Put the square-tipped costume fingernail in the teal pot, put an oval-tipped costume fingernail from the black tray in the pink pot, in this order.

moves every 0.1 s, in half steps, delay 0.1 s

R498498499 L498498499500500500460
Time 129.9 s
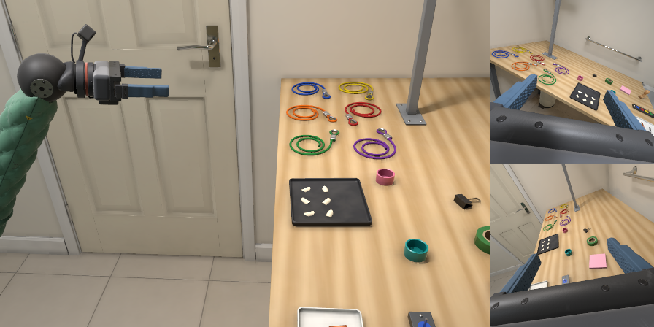C532 R590574333506529596599511491110e567628178 L456580458595517528529494405110e333672428

L505502496498498503460
L515508493494496508460
L533518489490494517460
L549530483485492524460
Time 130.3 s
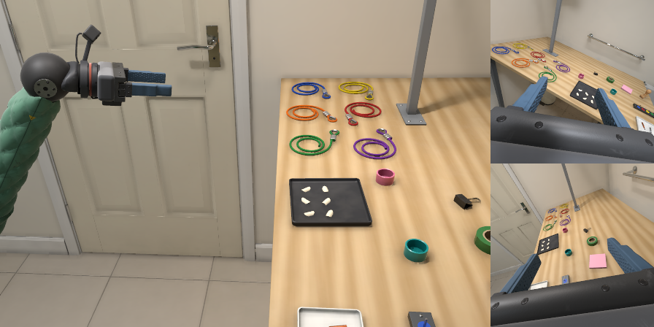C532 R590575333506529595599511491110e567629178 L460582457592524529532492406060e332667432

L558536480482490529464
L563538481481488530500
R498496496 L558534480482488529500
L553530481483488527500
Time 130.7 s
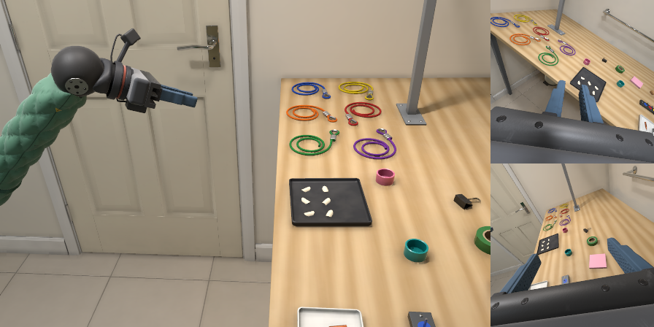C532 R590575334506529595599511491110e567628178 L473590454583546532542487410024e332645447

L546526484485488524500e508364567
L537518487489490519500e508370555
L525514489492494514500e502388538
L520510490493496513500e508408530
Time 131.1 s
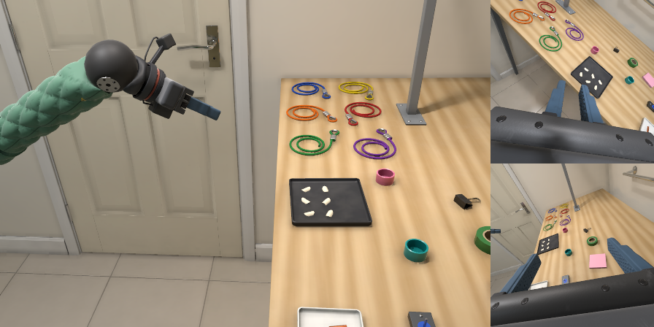C532 R590574333506529595599511491110e567628178 L481595452573559533550487414024e333625457

L517510493493496510500e520438524
L518510496493494510500e544486521
L523514492492494511500e573532522
L531516488491492516500
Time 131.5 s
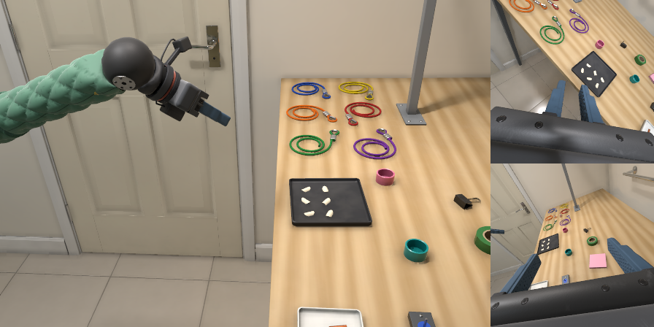C532 R590574333506529595599511491110e567628178 L486598451567567533554487417024e336611462

L538522485490490517500
L543522484490490520500
L553528481487486525500
L560532479486482530500e656538513
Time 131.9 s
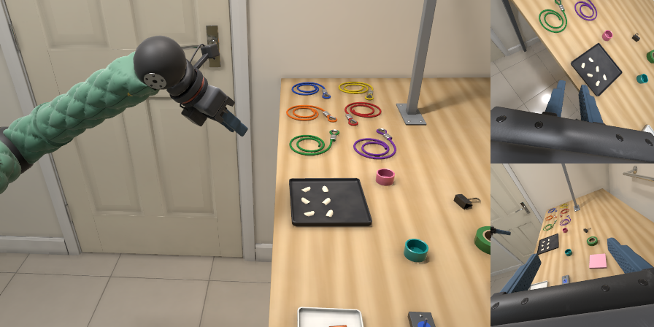C532 R590575334506529595599511491110e567629178 L494603448555578532562488422024e358622466

L565536478485482531500e641504512
L565536478488482531500e624474512
L564538479490482527500e601456513
L567542479491486523500e588448511
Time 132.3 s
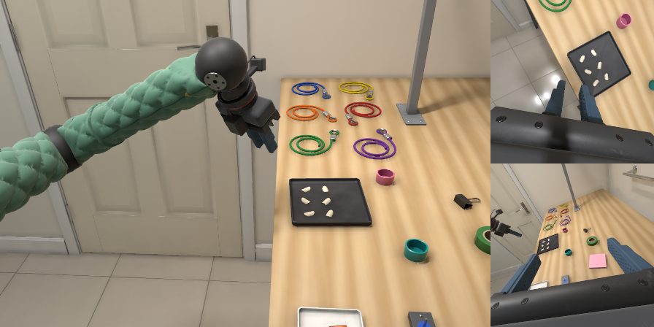C532 R590575333506529595599511491110e567628178 L508612444532590529573496432024e386623469

L574550482495492514500e573450508
L579558483e557452506
L578566484e554474500
L567562489e549506493
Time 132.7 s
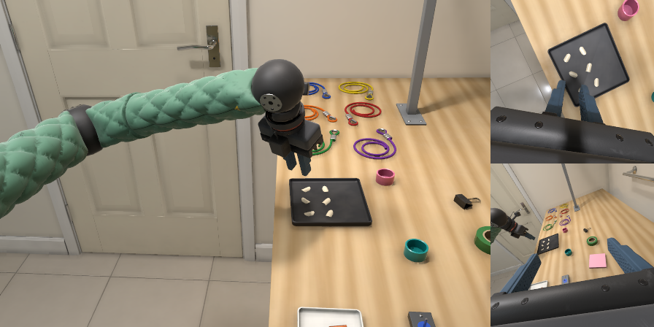C532 R590575333506529595599511491110e567628178 L525623440522593528577502436024e401612471

L547550492
L528534498
L513514499
hold
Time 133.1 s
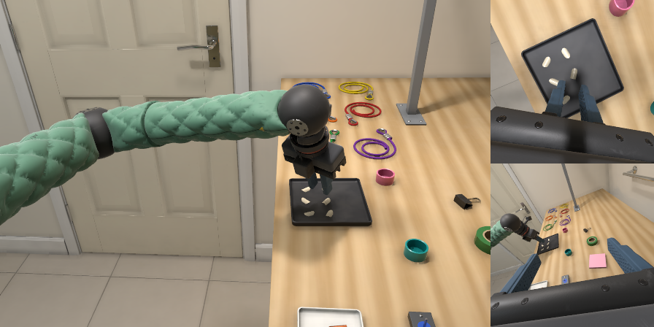C532 R590575333506529596599511491110e567628178 L534633439522594528577501436024e408613470

hold
hold
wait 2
L494496501
L494494501
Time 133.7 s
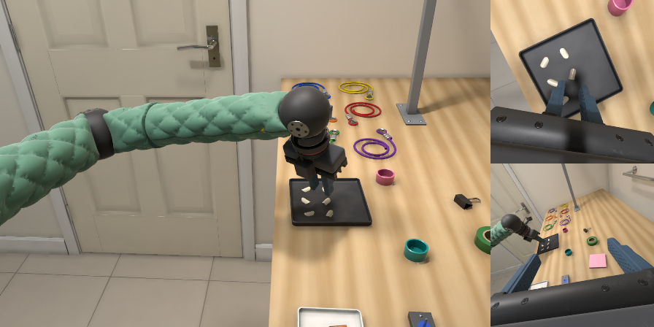C532 R590575333506529596599511491110e567628178 L534633439522593528577501436024e409613470

hold
hold
hold
L504506508498500499497
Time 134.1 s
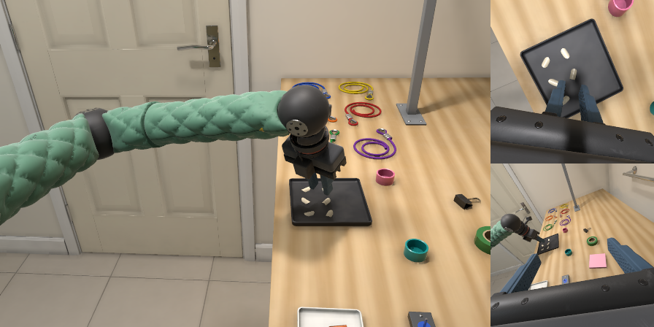C532 R590574333506529596599511491110e567628178 L534633439522593528577501436024e408613470

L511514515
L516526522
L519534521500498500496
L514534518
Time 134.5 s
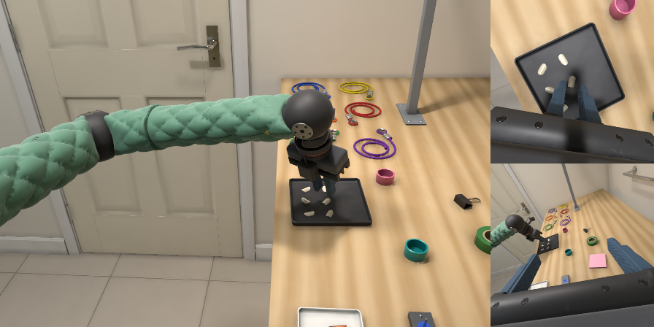C532 R590574333506529596599511491110e567628178 L537637443523594527577500436017e409614470

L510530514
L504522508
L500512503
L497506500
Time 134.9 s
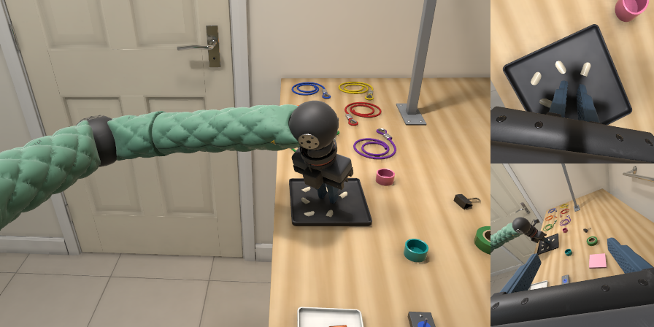C532 R590574333506529596599511491110e567628178 L539643445522594527577500437017e409617469

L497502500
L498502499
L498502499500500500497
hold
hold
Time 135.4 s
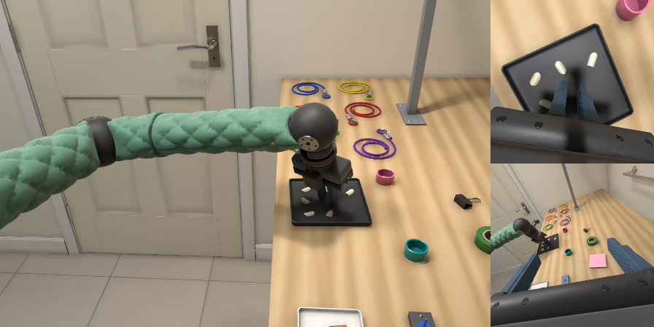C532 R590574333506529596599511491110e567628178 L539644445522594527577500437017e409618469

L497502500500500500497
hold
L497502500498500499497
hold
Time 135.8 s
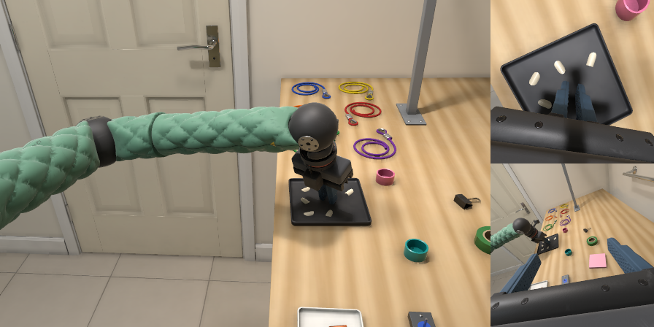C532 R590575333506529596599511491110e567628178 L539644445523593527577500437013e409618469

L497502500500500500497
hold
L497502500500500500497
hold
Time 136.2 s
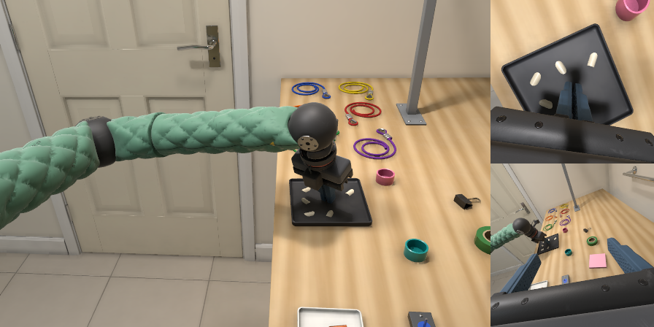C532 R590574333506529596599511491110e567628178 L539644445523593527577500437004e409618469

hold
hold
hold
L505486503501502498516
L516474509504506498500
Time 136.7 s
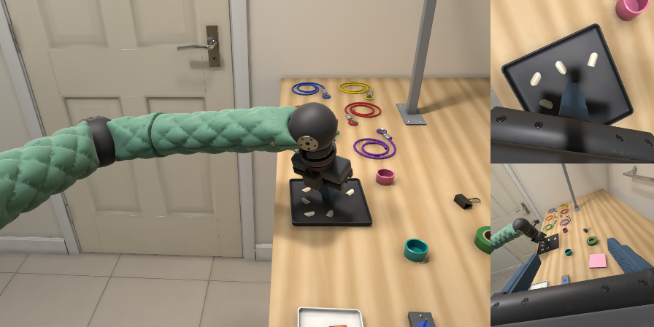C532 R590574333506529596599511491110e567628178 L539644445523593527577499437000e409618469

L538472520506510495500
L553482528507512493500
L552500527506508495500
L540514524503504495500
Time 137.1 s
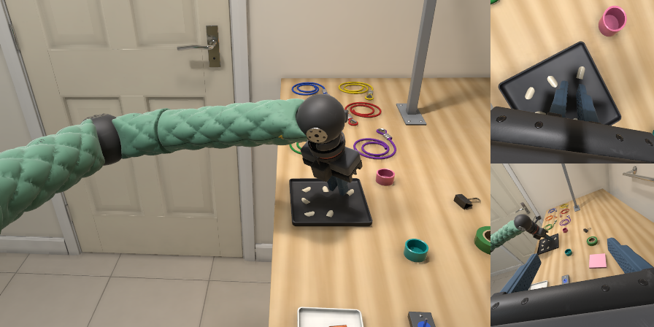C532 R590574333506529596599511491110e567628178 L547640449527592529573500432016e413616468

L522518514502502497500
L507514507501502498500
L500508503
L497504500
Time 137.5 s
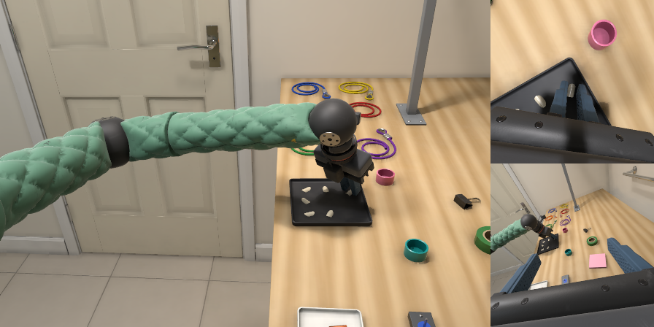C532 R590575333506529596599511491110e567628178 L553643452529591530572500430016e416617468

L497502500500500500497
hold
hold
L497502500500500500497
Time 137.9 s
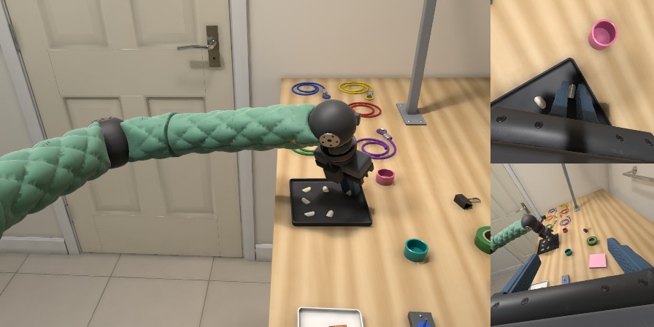C532 R590574333506529596599511491110e567628178 L553644452530591530571500430013e416618467

hold
L497502500500500500497
hold
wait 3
L500488497
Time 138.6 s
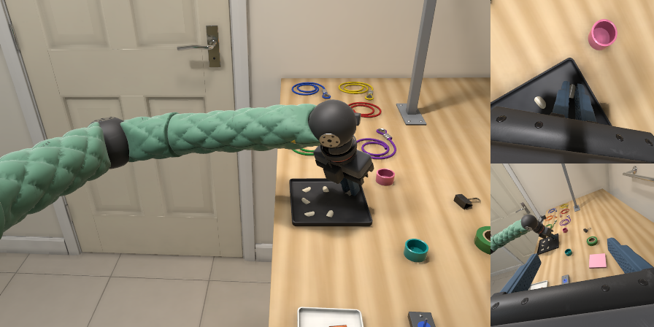C532 R590574333506529596599511491110e567628178 L553644452530591530571500430011e416618467

L503472490499504502500
L512454467499512502500
L522446442498518503500
L532454417498522503500e561484487
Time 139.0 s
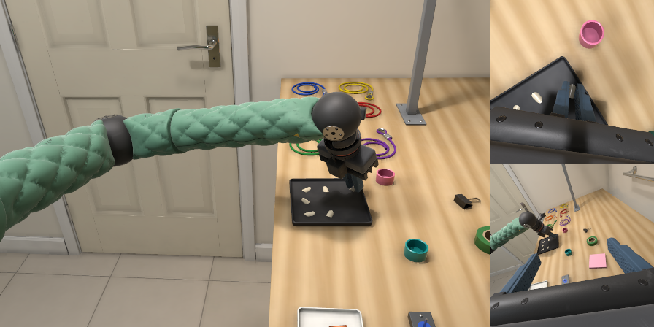C532 R590575333506529595599511491110e567628178 L555638448530591528567500426011e419616467

L538470406498524503500
L541482401498526503500
L540490403498526503500
L538498406496526502500
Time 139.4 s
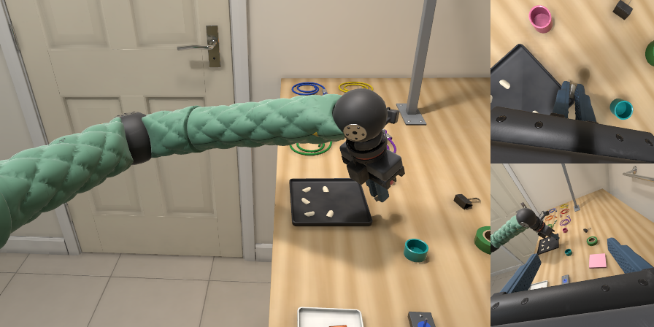C532 R591575333506529596599511491110e567628178 L563632428532592521553501415011e431613464

L536502412497524500500
L531508422497520500500
L526512433499518502500
L518518451499514502500
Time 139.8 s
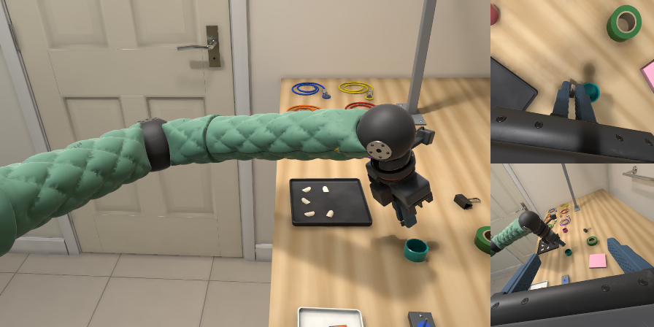C532 R590574333506529596599511491110e567628178 L571634411534593514539500408011e443615459

L511520464498510499500
L506520482
L501514491
L500506497
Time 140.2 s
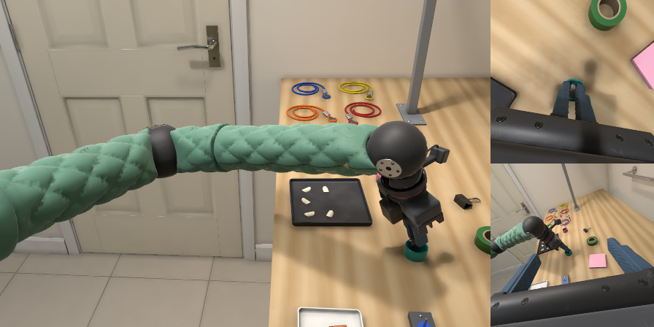C532 R590574333506529596599511491110e567628178 L574638404534593512534500406011e447617457

hold
L497498500
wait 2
L500496497
L500498493
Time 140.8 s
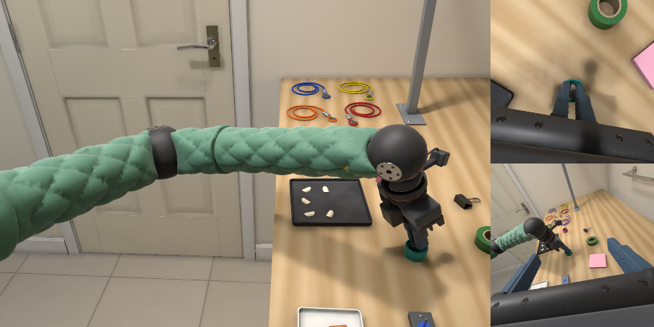C532 R590574333506529596599511491110e567628178 L574639404535593512534499406011e447618456

hold
L498498499500500500513
hold
L497496500
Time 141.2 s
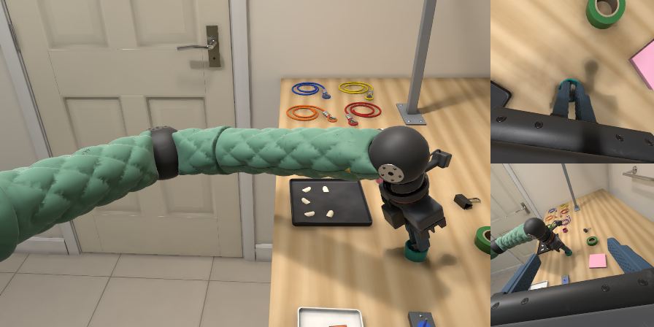C532 R590575333506529596599511491110e567628178 L574639403534593512534499406011e448618456

hold
hold
hold
L496494502
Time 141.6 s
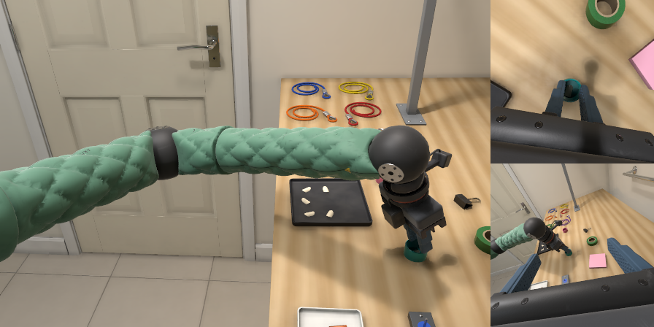C532 R590574333506529596599511491110e567628178 L574639403534593512534499406024e448618456

L491486506
L481476516
L462470536500496500500
L442470557500492500500
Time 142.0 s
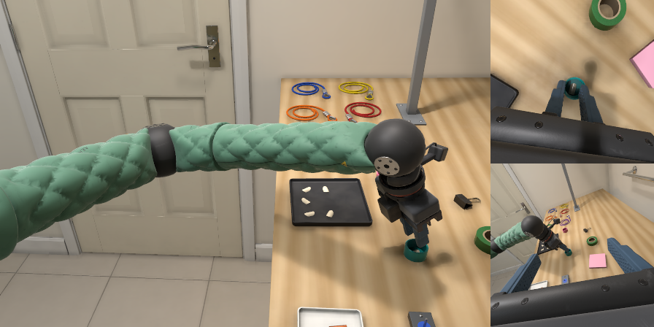C532 R591575333506529596599511491110e567628178 L572636405534593512534499406024e446617457

L428476569500490500500
L425484574499490502500
L423490577500490503500
L424492576500490503500
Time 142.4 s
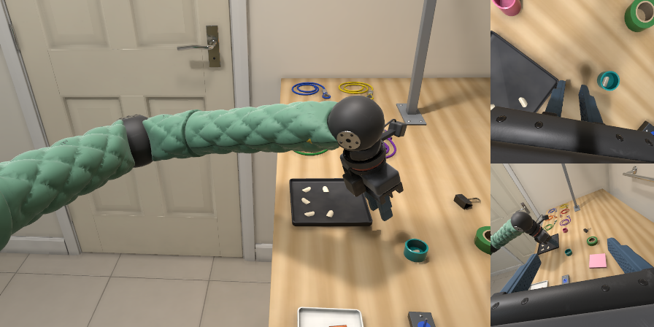C532 R590574333506529596599511491110e567628178 L556632422533593515541500409024e427614465

L424494576500490500500
L422498575500490500500
L420502578500490500500e413490519
L421504576499490502500e412488516
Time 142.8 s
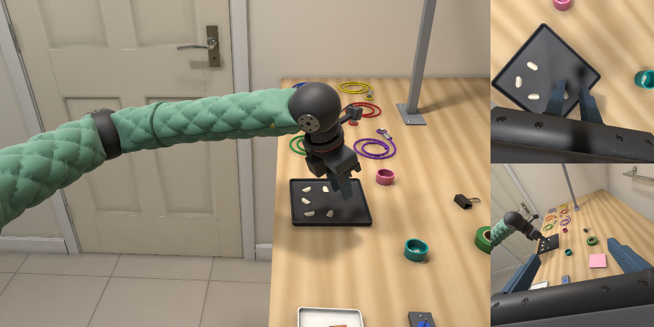C532 R590574333506529596599511491110e567628178 L542632436532593517547500412024e413613469

L427506571500490500500
L435508564502490501500
L451508548
L469504530500496500500
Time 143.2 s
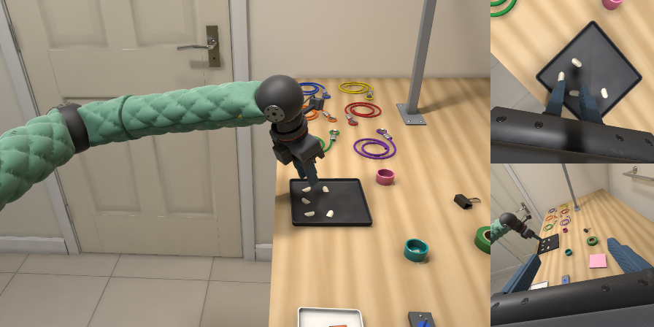C532 R590574333506529596599511491110e567628178 L528634450530593519553500415024e394611472

L484502516
hold
L498496499
hold
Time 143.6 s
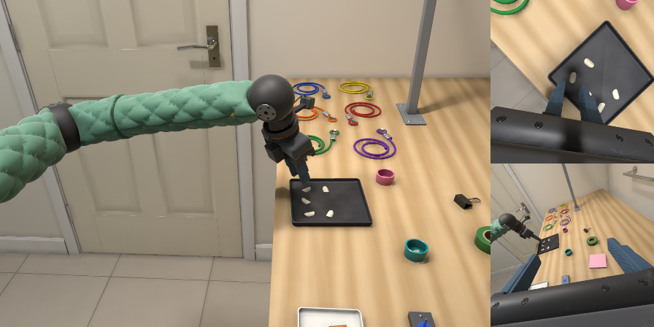C532 R590574333506529596599511491110e567628178 L525635453530593519554500416024e389610472

hold
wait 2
L500496497
hold
hold
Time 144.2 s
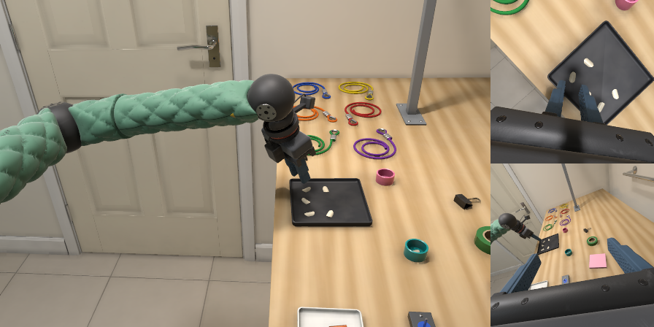C532 R590574333506529596599511491110e567628178 L525634453530593519554500416024e389610472

L498498499
hold
L502502501500500500497
L509508504
L514516508
L519526511500498500496
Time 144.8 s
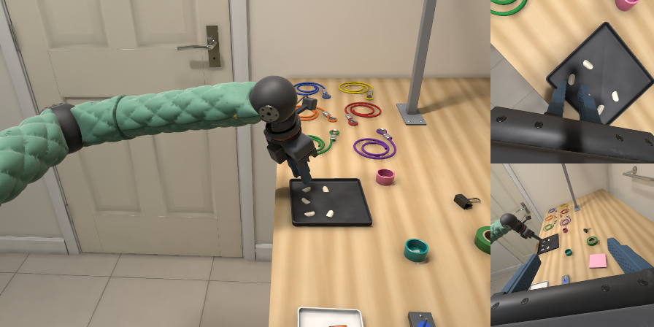C532 R590574333506529596599511491110e567628178 L526636453530593519554500416021e390611472

L518530513
L511528508
L507522505500500500500
L503512502
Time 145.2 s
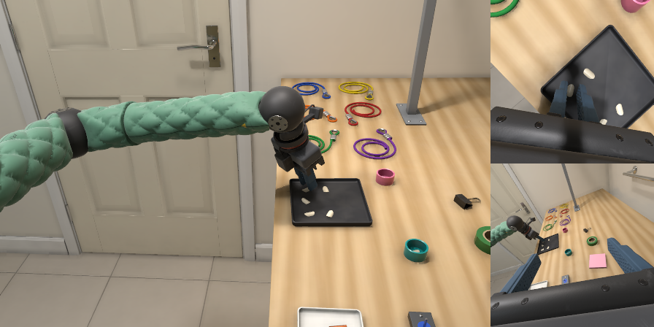C532 R590575333506529595599511491110e567628178 L530642455529594519555500416017e392613472

L499506502
L497502500
L498502499
L498502499500500500497
L498502499500500500497
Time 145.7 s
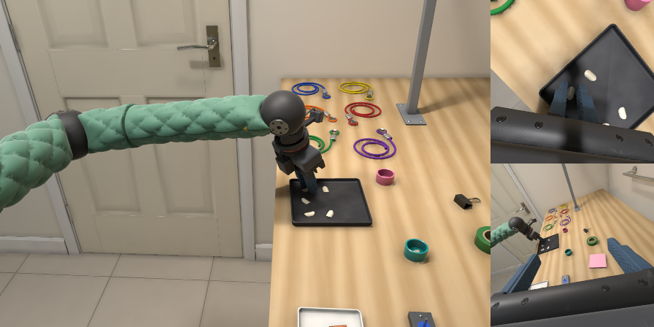C532 R590574333506529596599511491110e567628178 L530644456529594519555500416016e392614471

hold
L498502499500500500497
hold
L498502499500500500497
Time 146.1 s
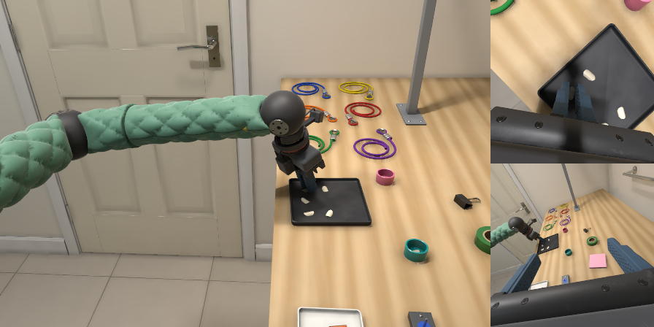C532 R590574333506529596599511491110e567628178 L530644456530594519555500416012e392614471

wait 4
L502484501
L510466503
L539448508
L568446512501500498500
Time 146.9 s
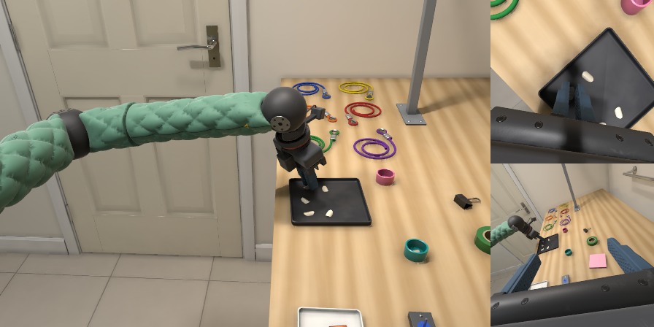C532 R590575333506529595599511491110e567628178 L531641456529594519555500416011e394613471

L592456516
L605472518502498497500e609490485
R498498499 L606486520e608496479
L601494521502498497500e601500476
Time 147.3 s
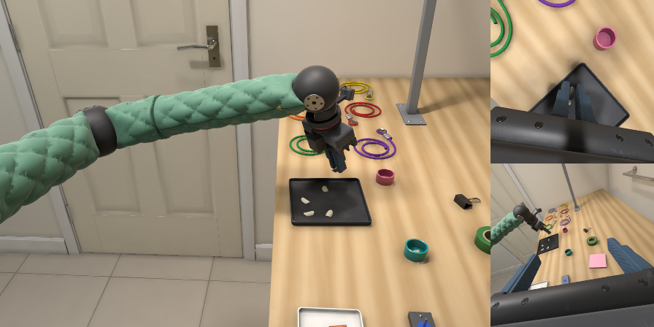C532 R590575333506529595599511491110e567628178 L549633460530593520555500417011e411611470

L589504517502500497500
L578510514502500497500
L558518512502500497500
L540522509
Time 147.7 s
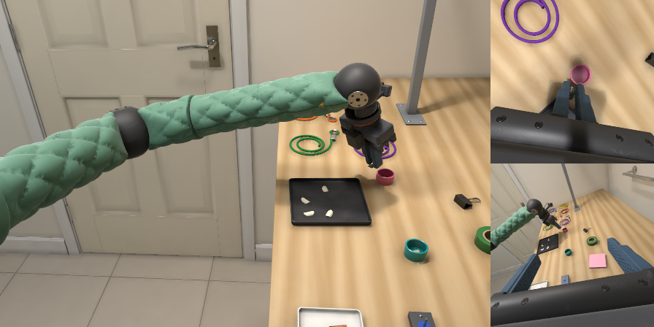C532 R591575333506529596599511491110e567628178 L569634463531593521555500417011e429611466

L520522507
L509516504
L502508501
hold
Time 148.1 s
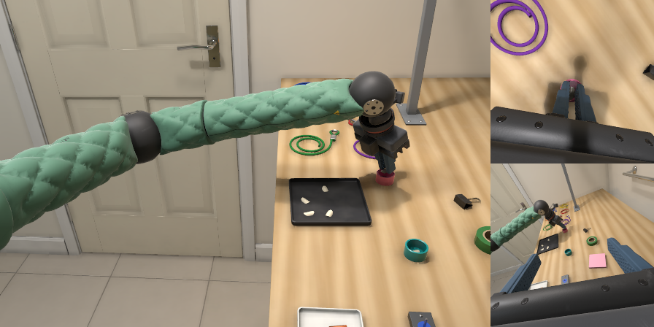C532 R591575333506529596599511491110e567628178 L575638465532592521555500417011e434612464

hold
hold
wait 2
L493498503
L492498504
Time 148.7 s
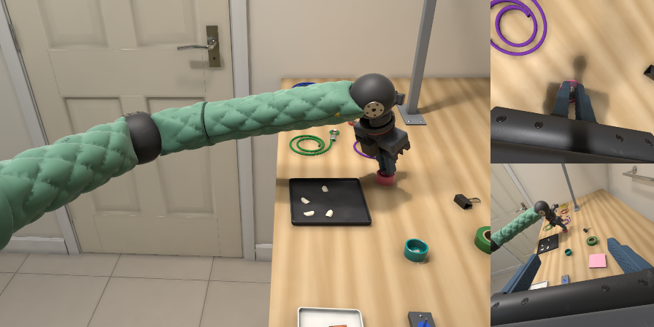C532 R591575333506529596599511491110e567628178 L575639465532592522555500417011e434613463

hold
hold
hold
L504496498
L507496497
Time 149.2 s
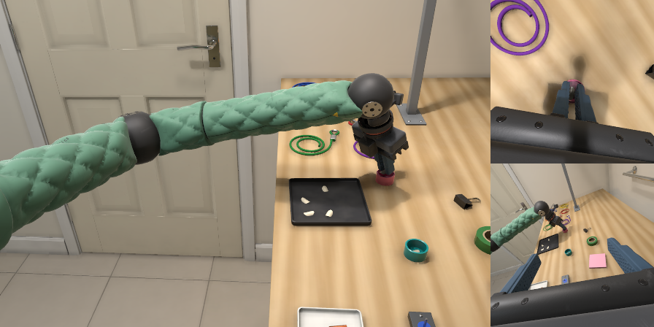C532 R590575333506529596599511491110e567628178 L575639465532592522556500417011e433613464

L505496496
L500496500500500500513
hold
hold
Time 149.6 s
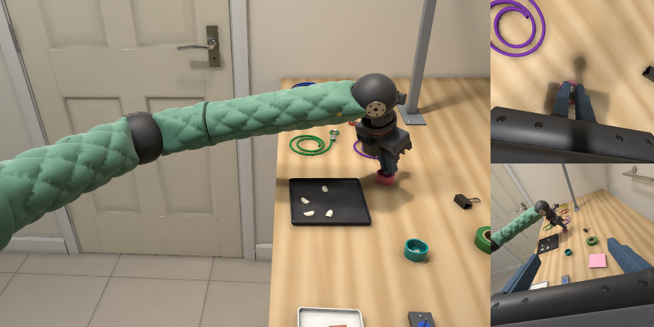C532 R591575333506529596599511491110e567628178 L576639465532592522555500417011e435613463

hold
L497496500
L496482499
L491464496
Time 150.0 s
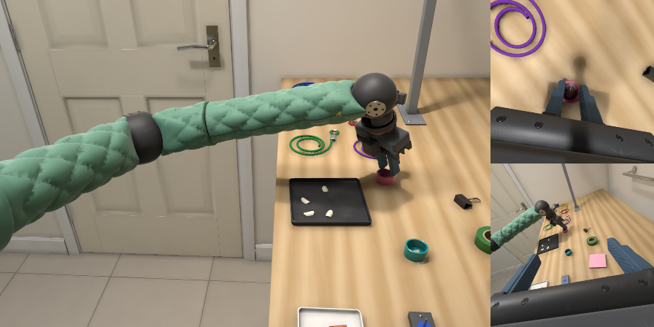C532 R591575333506529596599511491110e567628178 L576638465532592521555500417024e435613463

L478436489
L467418481
L457412474
L455422470
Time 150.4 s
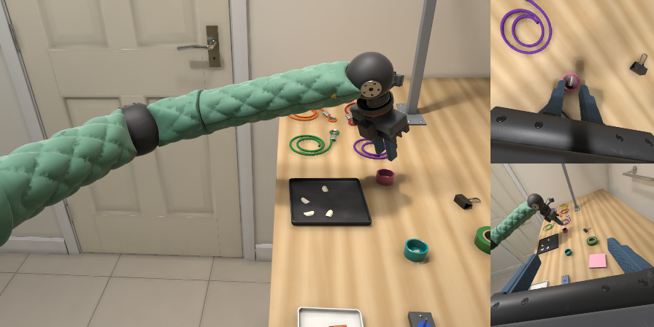C532 R590575333506529596599511491110e567628178 L572625462532592522555500417024e433608465

L460446476
L473464483
L486484492
hold
